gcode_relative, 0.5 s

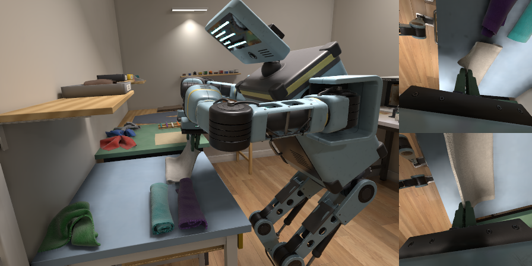R 430 -204 882, 10 3 -99, 100 0 10, 3. L 435 -46 881, 9 -25 -96, 100 -1 9, 4. Base. Camera 571 801 1162, -18 -95 -25, -98 20 -5

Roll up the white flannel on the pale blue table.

T1 G91 G1 X-22.5 Y0.1 Z-31.5 A0.0 B1.1 C-0.2 S0.0
T2 G91 G1 X-21.7 Y0.0 Z-31.2 A0.0 B1.0 C0.1 S0.0
